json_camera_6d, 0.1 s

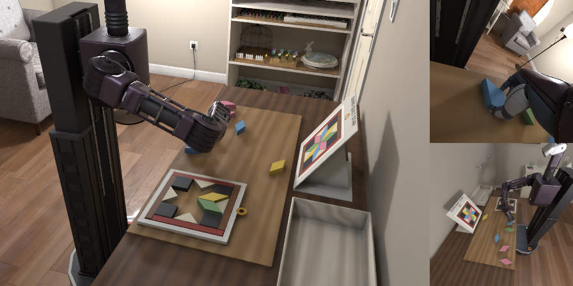R -64 9 1446, -3 84 54, -65 -43 63, 22, tips 12 15 105, 13 63 105, 5 36 61, -9 34 55, -18 33 49. Base. Camera 824, 3 -84 -54
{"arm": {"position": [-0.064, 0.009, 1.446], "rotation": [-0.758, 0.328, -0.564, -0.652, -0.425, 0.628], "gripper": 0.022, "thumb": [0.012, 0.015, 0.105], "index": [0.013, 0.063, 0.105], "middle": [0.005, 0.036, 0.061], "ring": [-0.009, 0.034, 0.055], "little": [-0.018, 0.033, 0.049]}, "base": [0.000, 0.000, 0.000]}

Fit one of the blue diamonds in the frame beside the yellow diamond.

{"arm": {"position": [-0.064, 0.009, 1.445], "rotation": [-0.758, 0.328, -0.564, -0.652, -0.425, 0.628], "gripper": 0.007, "thumb": [0.013, 0.019, 0.104], "index": [0.013, 0.059, 0.104], "middle": [0.005, 0.036, 0.059], "ring": [-0.009, 0.034, 0.053], "little": [-0.018, 0.033, 0.048]}, "base": [0.000, 0.000, 0.000]}
